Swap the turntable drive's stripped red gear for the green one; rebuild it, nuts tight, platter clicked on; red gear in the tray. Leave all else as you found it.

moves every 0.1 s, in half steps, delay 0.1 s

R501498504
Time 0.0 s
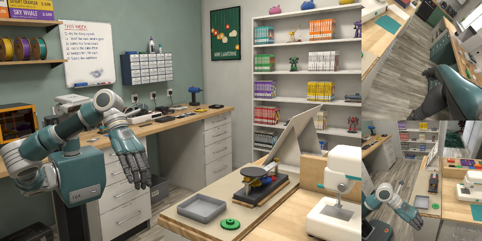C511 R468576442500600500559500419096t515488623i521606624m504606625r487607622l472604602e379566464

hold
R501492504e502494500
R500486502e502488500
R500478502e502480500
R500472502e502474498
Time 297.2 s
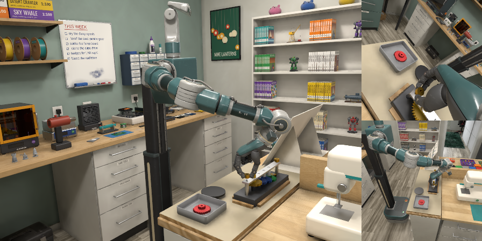C511 R558603504500600500406500533015t515532624i524561625m506562625r490543556l478541551e509530515

hold
R499500504
R499502504
R499506504
R501506504
R501508504
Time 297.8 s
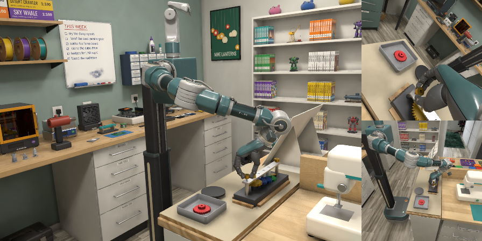C511 R558604504500600500406500533015t515532624i524561625m506562625r490543556l478541551e509531515

R499506504
R498504502
hold
hold
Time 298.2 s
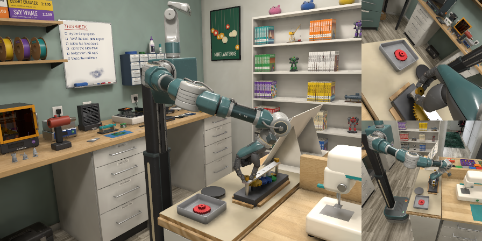C511 R558606504500600500406500533014t515533624i524561625m506563626r490543556l478541551e509532516

R499500504498516498500t501509498i499495499m500494498
R499500504498536498500t502514496i498492498m500491497
R500500502500566500500t502515495m500491496
R500500502500590500500t503517494i498491497m500491496e481514493
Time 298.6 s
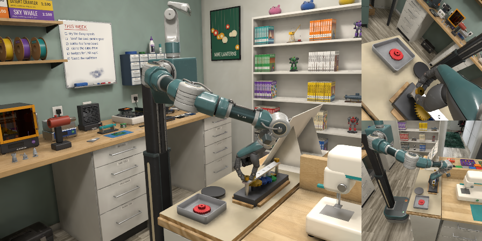C511 R558606504500600500418500557013t515534624i524561625m506562625r490543556l478541551e508533515

R499500504500602500500t503519493i498489496m500490495
R499500504500604500500
R501500504500604498500e427508475
R501500504498604498500
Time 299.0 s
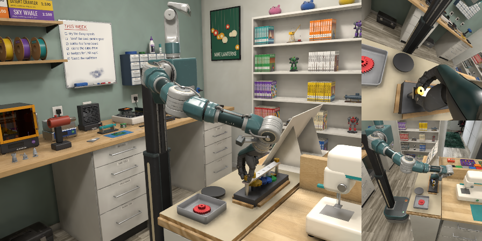C511 R558606504500600500480500598012t515534624i524560625m506561625r490543556l478541551e495535511

R501500504500604500500
R501500504500606500500e400496481
R501500504500606500500
R501500504498604498500
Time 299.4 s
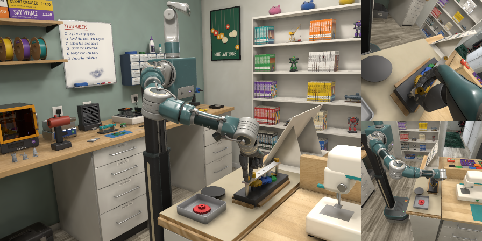C511 R557606504499600500554501584012t516533624i524560625m506561625r490543556l478541551e474534507

R503500504498594498500e420482496
R503500504500586498500e443470497
R502502502500578500500
R502502502498568500500m500492497
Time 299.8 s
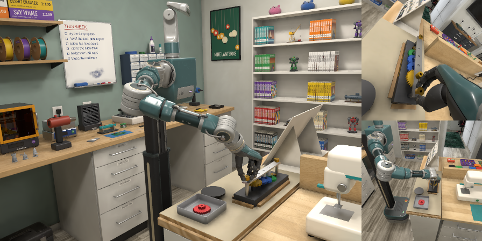C511 R557606504499600500594501534012t515533624i524559625m506560624r490543556l478541551e461529506

R502502502498560500500
R502502502498556500500
R502502502498558500500e486504502
R500502502498562500500
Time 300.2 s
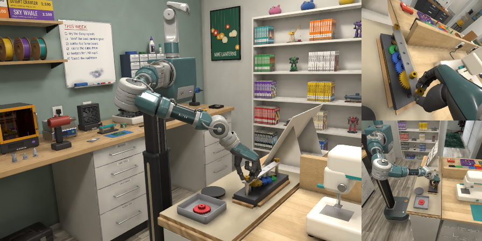C511 R558606505500600500600500492012t515532624i524559625m506560625r490543556l478541551e457527506

R500502500498564500500
R502502500498570500500
R502502500498582500500
R502502500496594501500
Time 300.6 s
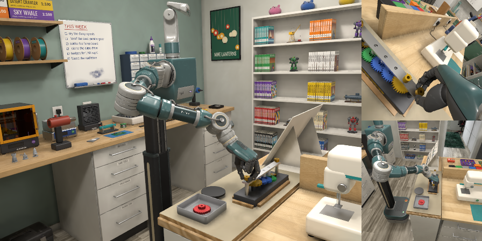C511 R558606505500600501583500444012t514533624i524559625m506560625r490543556l478541551e459532507

R502502500496602503500t505521493i498492497
R502502500498606502500e578532504
R502502498498606502500
R500500500496598503500
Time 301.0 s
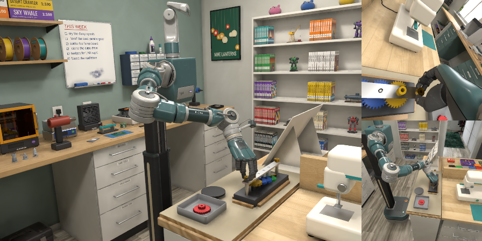C511 R558606505501600501522501402012t514532624i524558624m506560625r490543556l478541551e473539508

R500500500496574503500
R500502500498546502500
R500500500498522502500t507521493
R500500500498508502500
